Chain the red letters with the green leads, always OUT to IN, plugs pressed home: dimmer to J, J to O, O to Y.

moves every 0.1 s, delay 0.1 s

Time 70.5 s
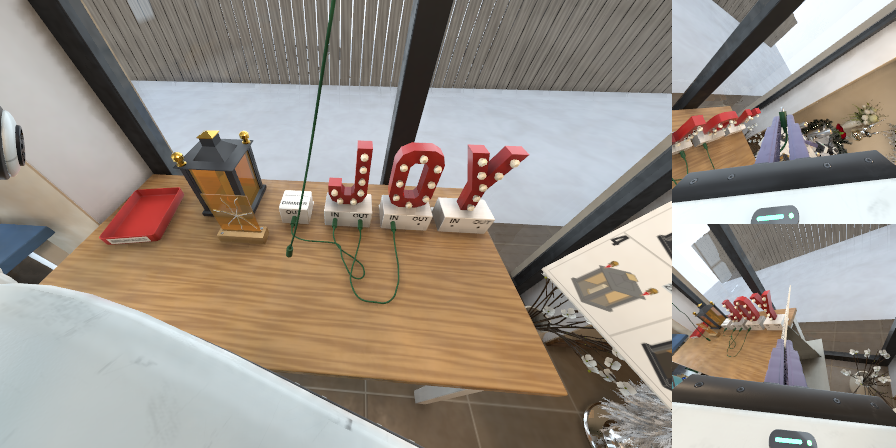C548 R653551278457550575585549516003e626537182 L509491335594524523532412464012e401533317 E521548

L570505504497507496500
L564519497498506501500
L558533490499505505500
L552543482500506508500
L547546476501507510500
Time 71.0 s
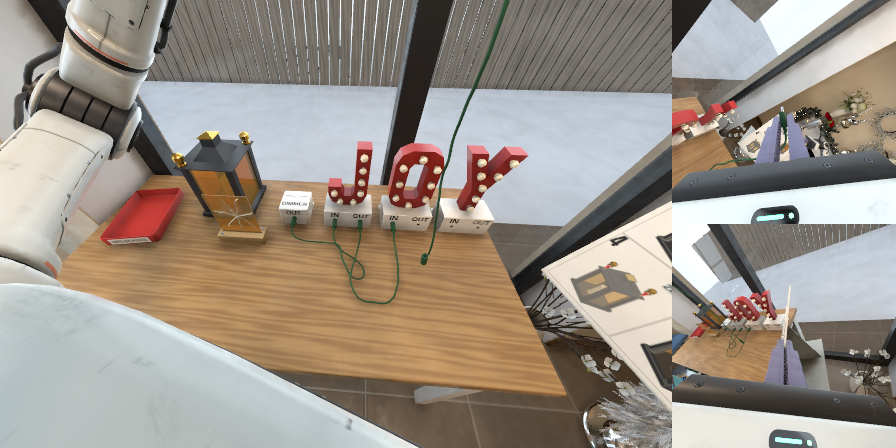C548 R653552278457550575585549516003e626538182 L545502333596527509528411463012e426534326 E521548

L541534476502505508500
L537519479502503505500
L531508480503503504500
L525503480504503503500
L518501476504503503500
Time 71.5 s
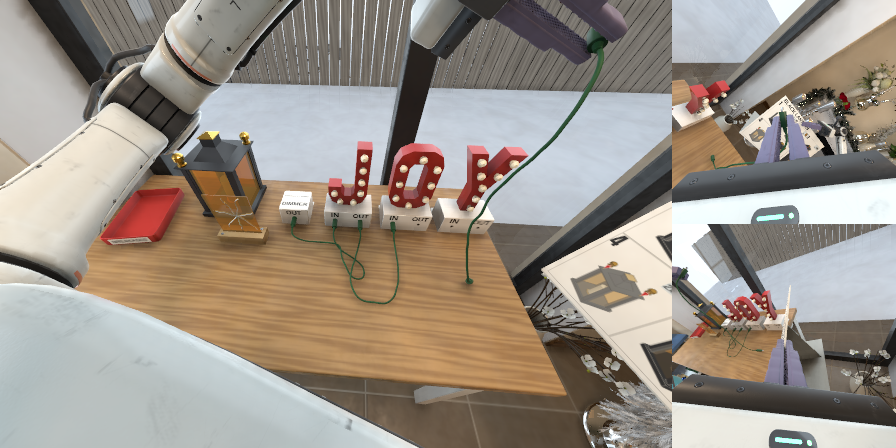C548 R653552278457550575585549516003e625538182 L566515320593538502535417457012e443531327 E521548

L512500473504503503500
L507501471504504504500
L504505471503504505500
L501516472503503508500
L498530473502503511500
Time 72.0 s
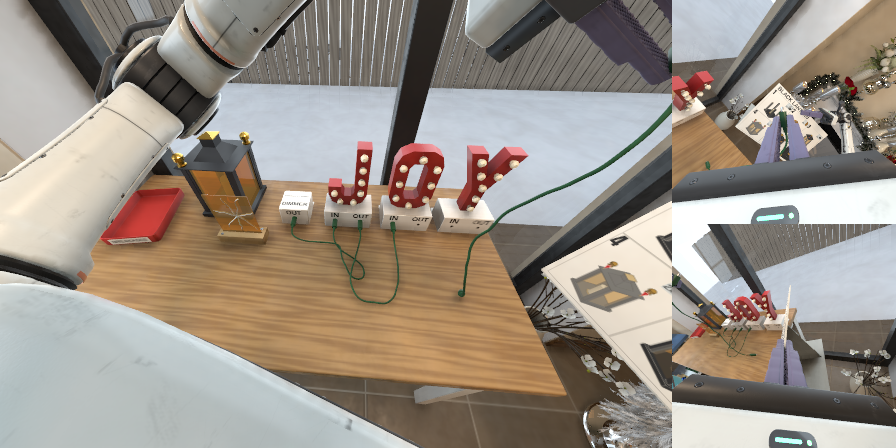C548 R653552278457550575585549516003e626538182 L571517305589545499538423449012e450525325 E521548

L494545474501504515500
L491557475501504518500
L489566480500502519500
L488569487499500520500
L487568500499497520500
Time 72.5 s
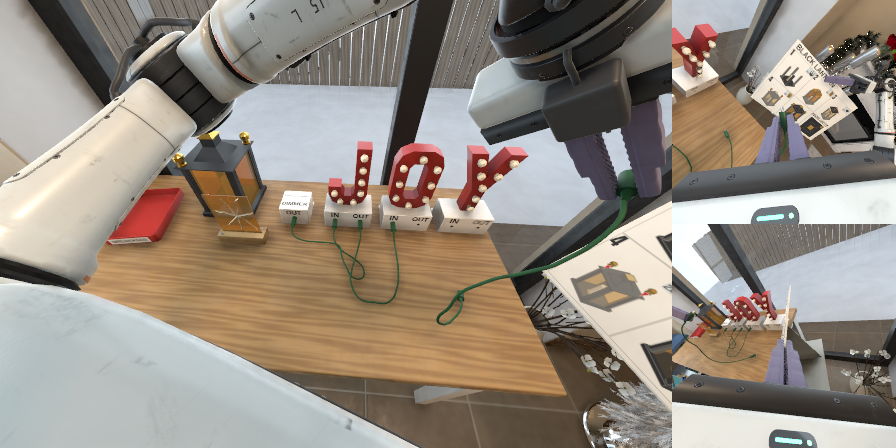C548 R653552278457550575585549516003e626538182 L567546293572570496557439445012e456527324 E521548

L487566515499493519500
L487566532499488517500
L487568545500485516500
L487569555502482515500
L488563556503482513500
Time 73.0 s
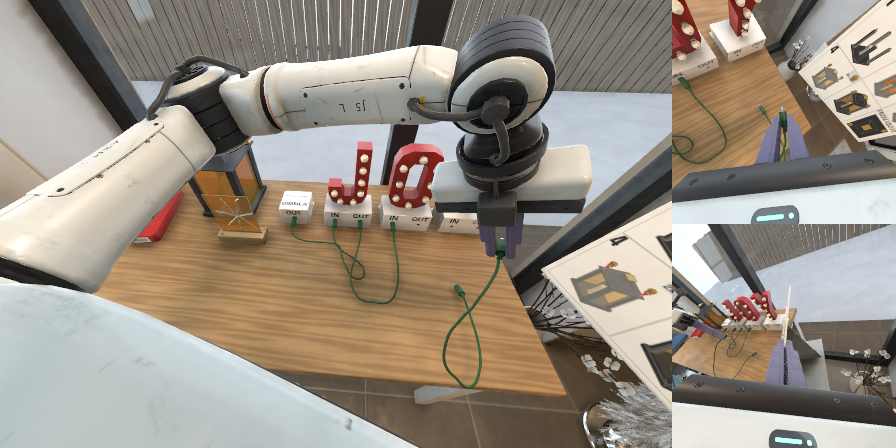C548 R653552278457550575585549516003e626538182 L560583308544589506583461460012e459535324 E521548

L492538536503489507500
L497512513502496502500
hold
hold
hold
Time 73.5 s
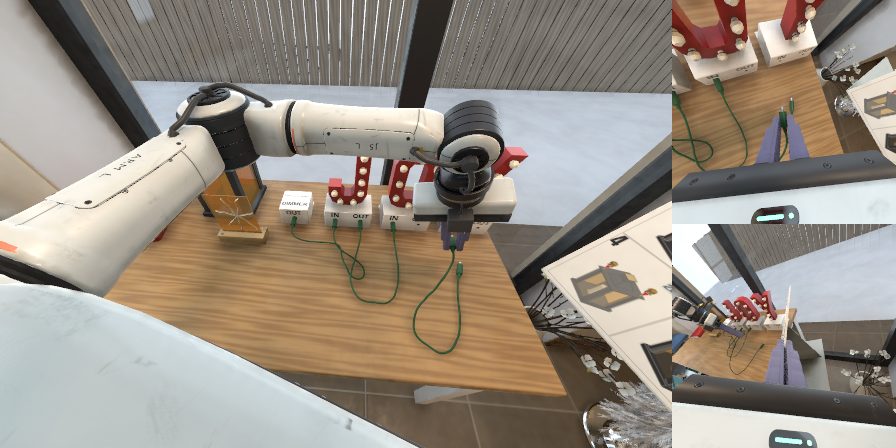C548 R653552278457550575585549516003e626538182 L558597321534593514591470472012e460538324 E521548

hold
L500499499
L500499499
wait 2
L497520524503493503500
L493540547506486506500
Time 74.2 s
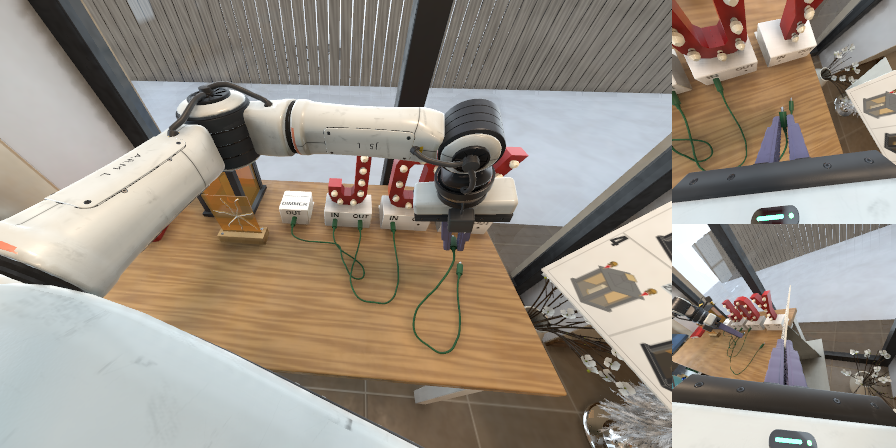C548 R653551278457550575585549516003e626538182 L557599324532593517593473475012e461539324 E521548

L492541549506486506500
L493530540507489505500
L495522528506492504500
L496518518505494504500
L498514509503496503500
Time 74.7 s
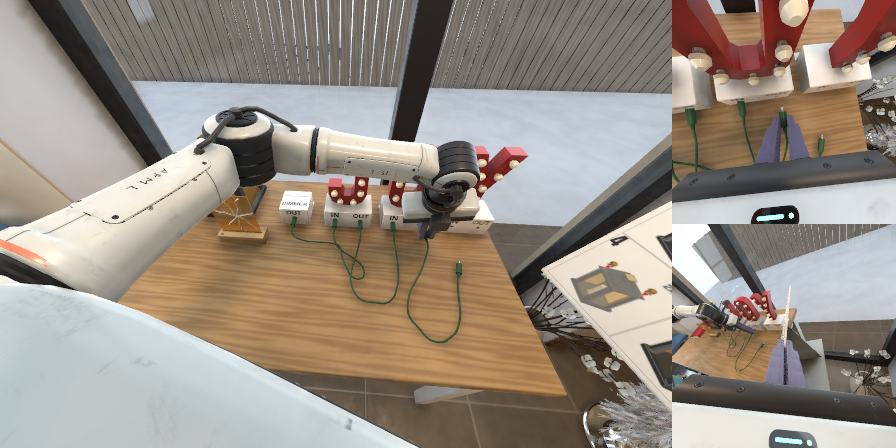C548 R653552278457550575585549516003e626538182 L554616343518593531598484491012e467544322 E521548

L499510504502498502500
hold
L500501500
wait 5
L499500501
hold
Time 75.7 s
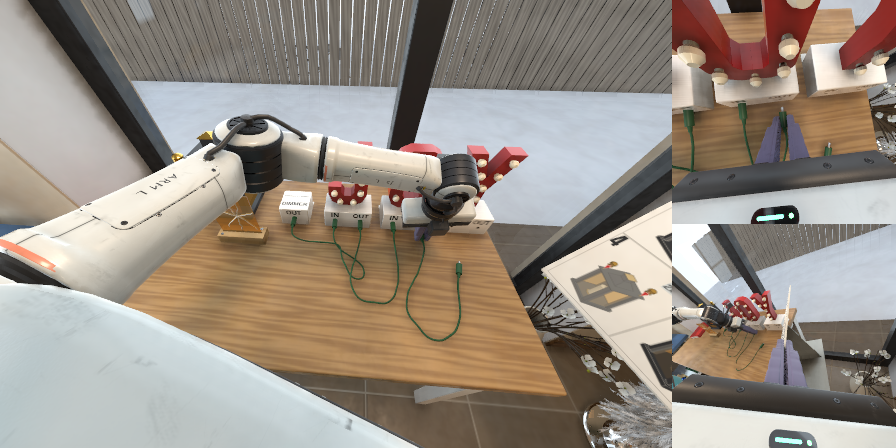C548 R653552278457550575585549516003e626538182 L553619344516593533599486492012e468545321 E521548

hold
hold
L500501504
L500502508
L500501510
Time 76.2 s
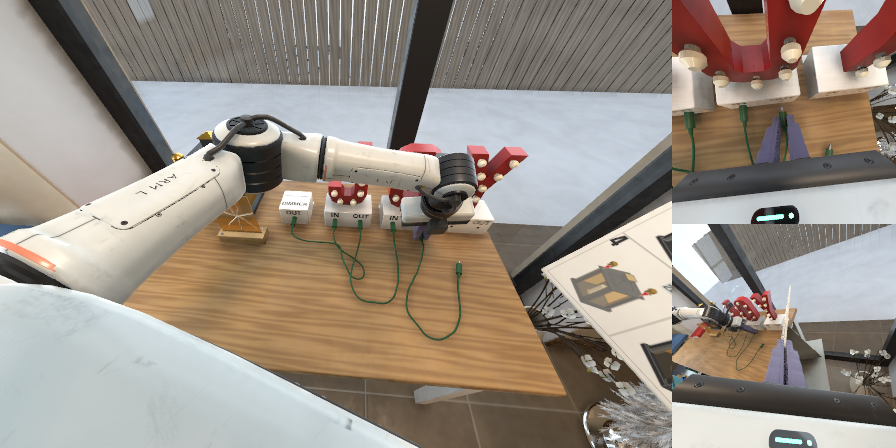C548 R653552278457550575585549516003e626538182 L553619347516593533599486492012e468545321 E521548

L501500510
L501500510
L500500511
L500500513501500500500
L500500514
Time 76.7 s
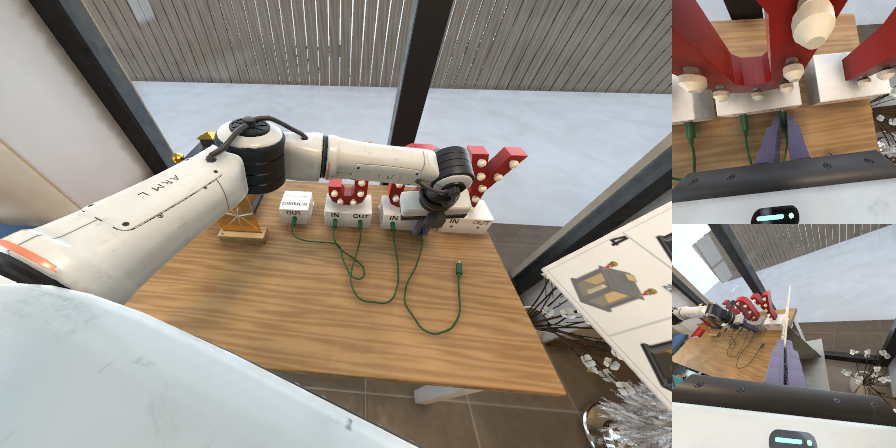C548 R653551278457550575585549516003e626538182 L554619350516594532599486492012e469546321 E521548

L500500512
L500500510
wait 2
L500500504
L500500498
L500500497
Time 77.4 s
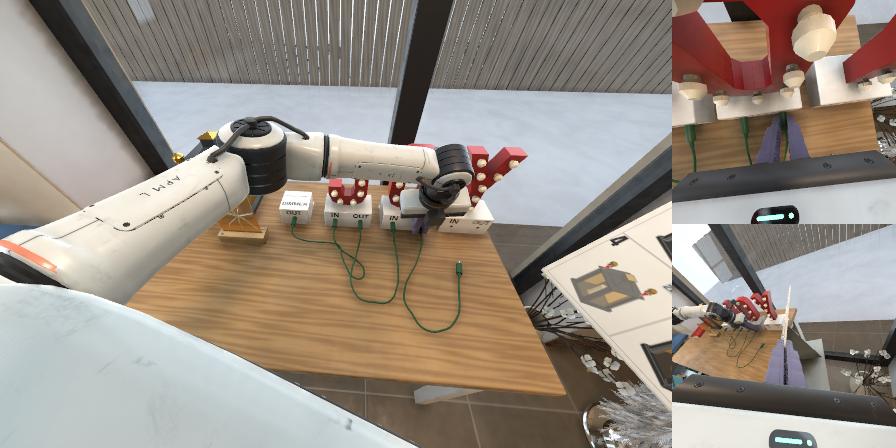C548 R653552278457550575585549516003e626538182 L554619350516593533599486492012e469546321 E521548

hold
hold
L500500499499500500521
L500500500
hold
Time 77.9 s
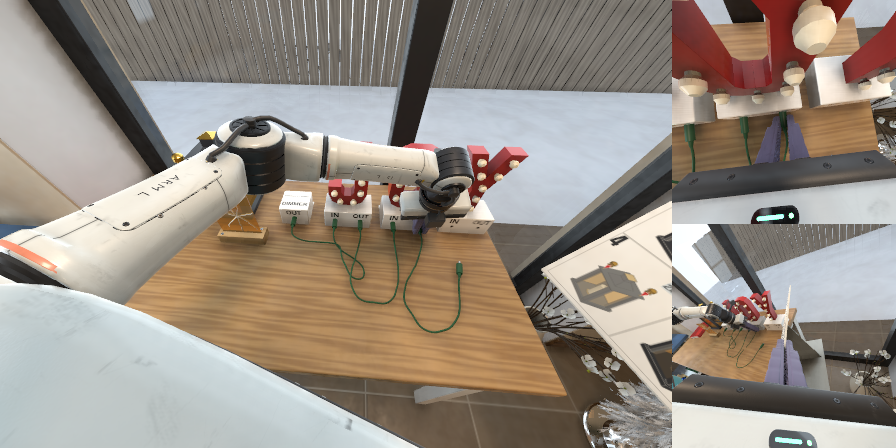C548 R653552278457550575585549516003e626538182 L554619350516593533599486492014e469546321 E521548

L500498500
L498490495500500501500
L497481488499501502500
L507476475497506502500
L520476462495511501500
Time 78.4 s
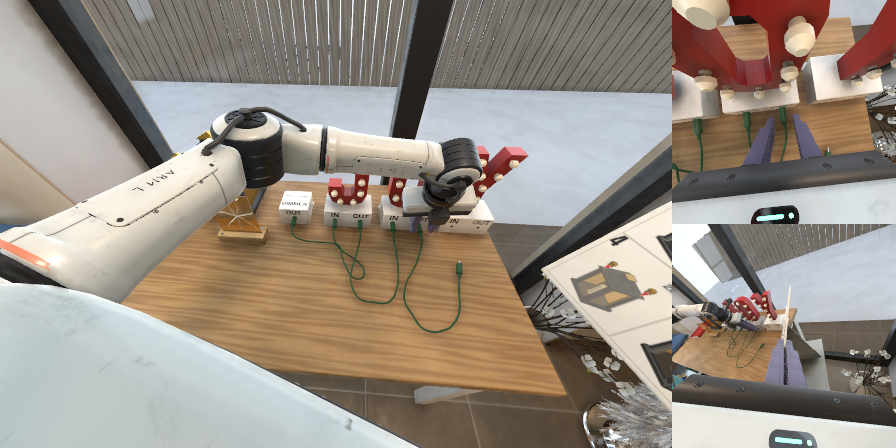C548 R653551278457550575585549516003e626538182 L556611342516594529598487487033e470542321 E521548

L530484454495515500500
L534494454496517499500
L529503464497514499500
L520507476498509499500
L510505488
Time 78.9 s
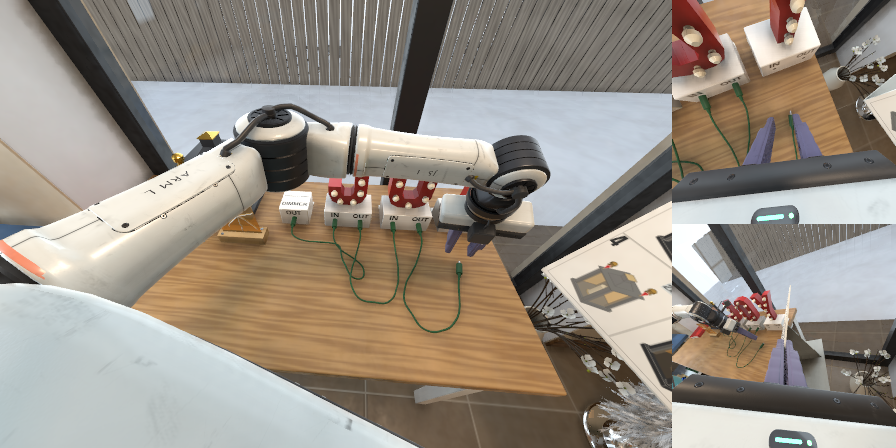C548 R653552278457550575585549516003e625538182 L570610323522596519593485465033e479541316 E521548

L504502496499501499500
L500500500
hold
hold
hold
L502508499
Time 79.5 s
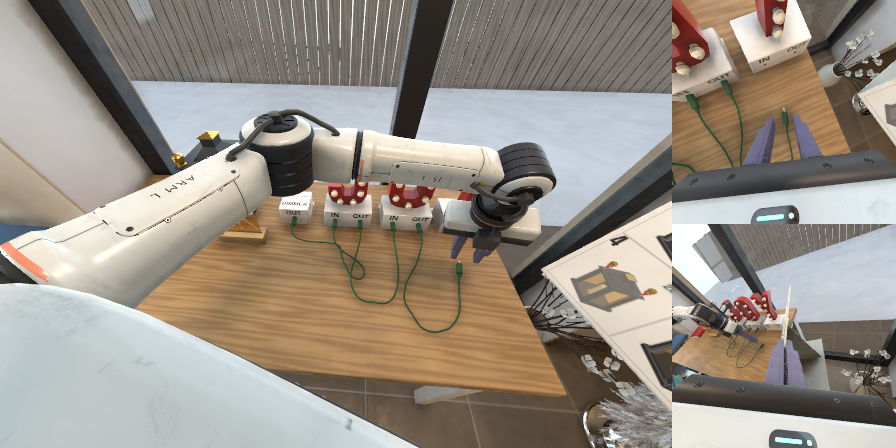C548 R653552278457550575585549516003e626538182 L570610323523596519592484465033e480542316 E521548

L504518497
L505524496
L504524496500500500494
L502521498
L501516499500500500488
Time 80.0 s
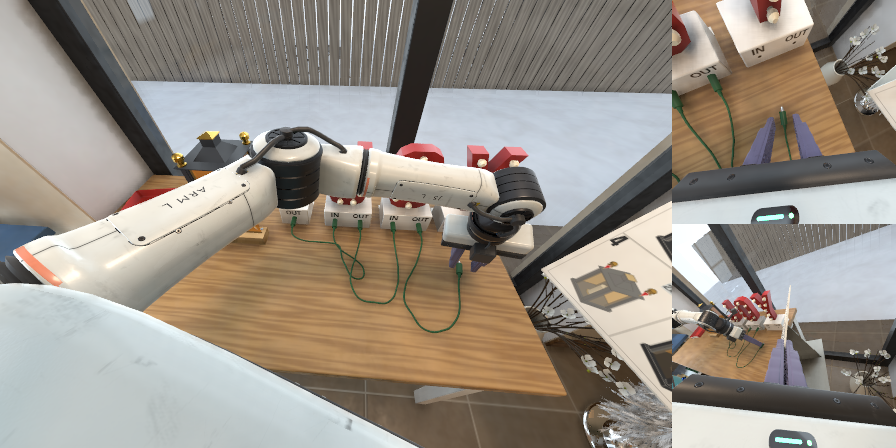C548 R653552278457550575585549516003e626538182 L572621322523596518592485465032e482548314 E521548

L500510500
L500505500
hold
L500501500500500499478
hold
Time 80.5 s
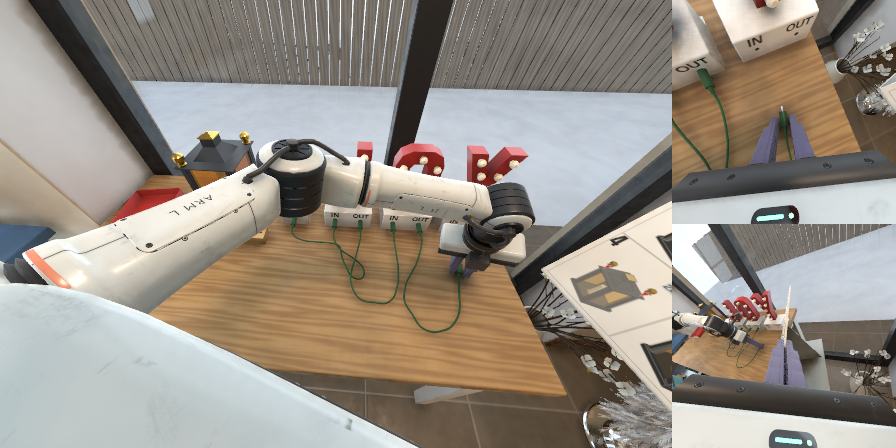C548 R653552278457550575585549516003e626538182 L572624322523596519592485465013e482549313 E521548

L500501500
hold
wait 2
L502494506499497497500
L504487515498493493500
L505483526496488488500
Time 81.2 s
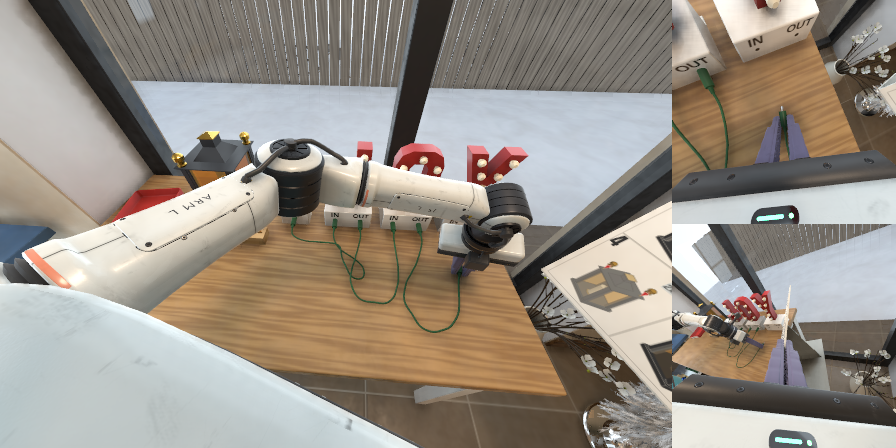C548 R653552278457550575585549516003e625538182 L573622323526595519593481468013e480549315 E521548

L506485532495485485500
L505492535496485487500
L504499532498488491500
L502503523501493495500
L501504514
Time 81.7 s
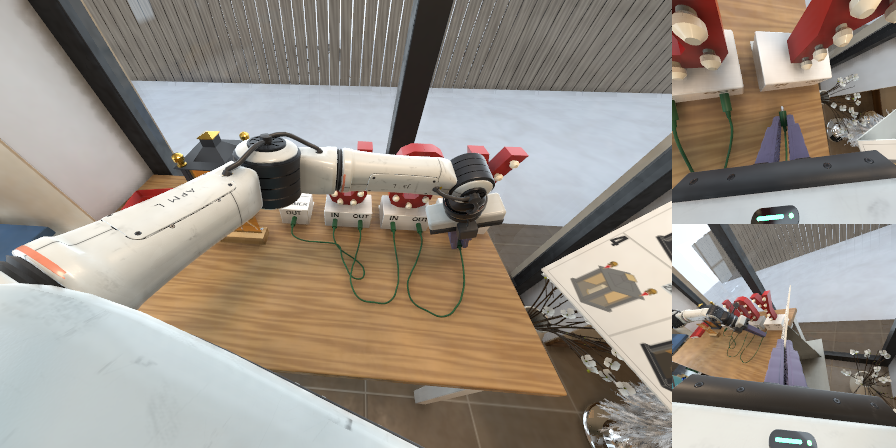C548 R653552278457550575585549516003e626538182 L575618340540589521592460492012e474551318 E521548

L500502506501499499500
hold
L500500500
hold
hold
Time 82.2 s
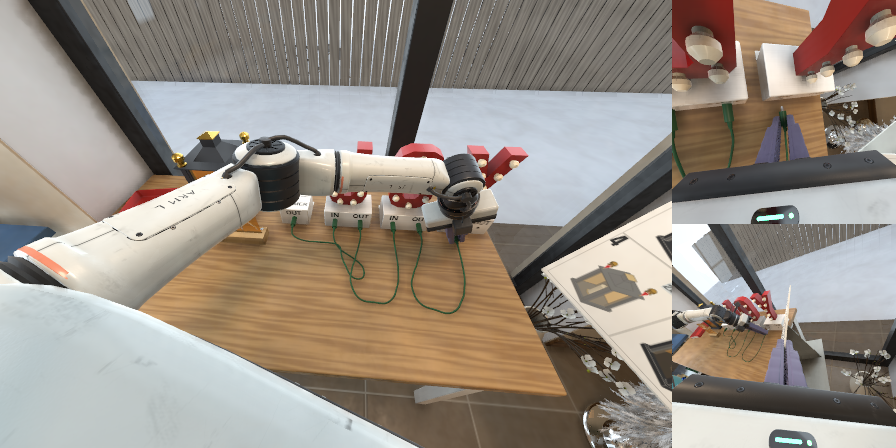C548 R653552278457550575585549516003e626538182 L576619342541588523591459493012e474551318 E521548

hold
L501500504
L501499508
L501499509
L501500509
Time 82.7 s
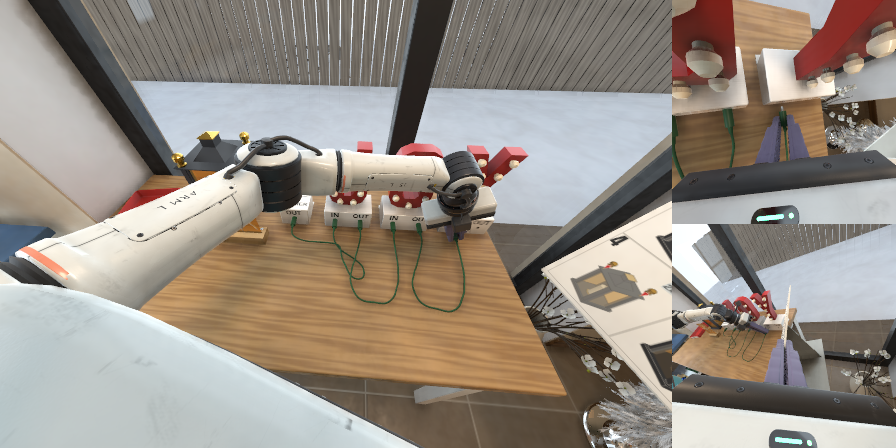C548 R653552278457550575585549516003e626538182 L576619346541588522591459493012e475551318 E521548

L501500510
L501500511
L501500513
L501500515
hold
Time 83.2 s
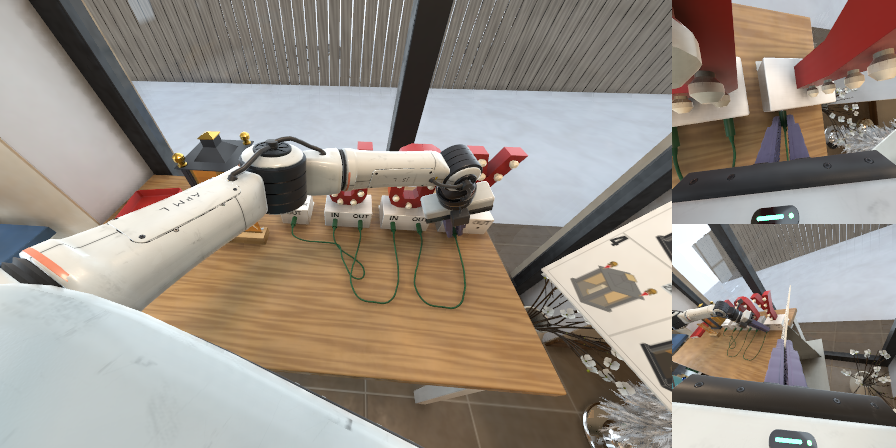C548 R653551278457550575585549516003e626538182 L577619349541589520591460493013e477551317 E521548

hold
R500500501 L501500510503499499500
hold
L500500509
L500500504
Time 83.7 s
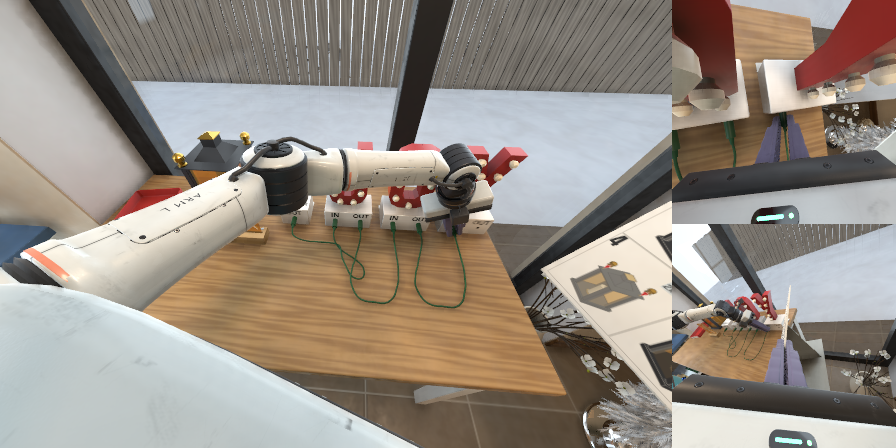C548 R653551278457550575585549516003e626538182 L577619348541589521591460493012e476551317 E521548

L500500498
L500500497
hold
hold
L500499499499500500521
L500499500
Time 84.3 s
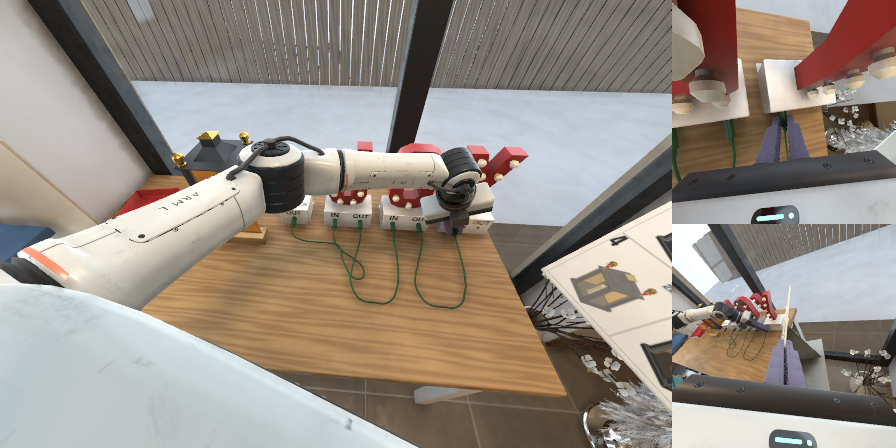C548 R653552278457550575585549516003e626538182 L576619348541588523591459493012e475551317 E521548

L500500501
L500498500
L497492496
R498499500 L492483492
R491499502500497501500 L486474491500501501500
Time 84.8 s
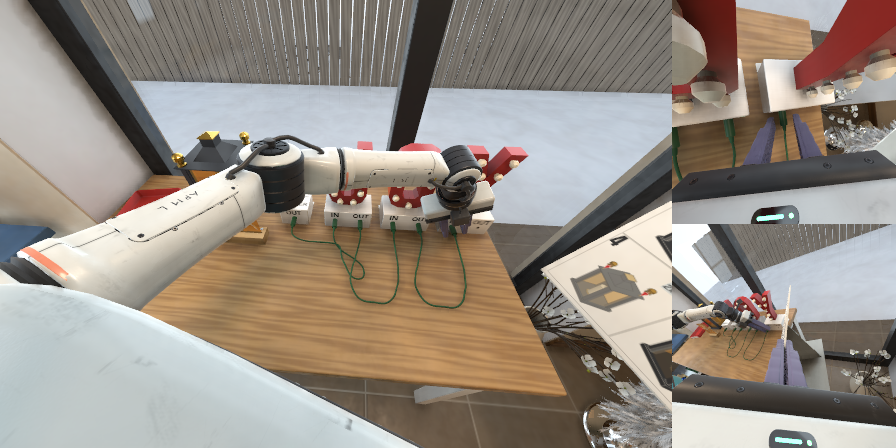C548 R653552278457550575585549517003e625538181 L575615346541588523591459493033e473549319 E521548

R483499506500494501500 L480467492
R474499510500491500500 L470460494502502503500
R466500511499488500500 L460455497504503504500
R457500512499484501500 L453453501506503505500
R451500515500482501500 L450455505508502506500
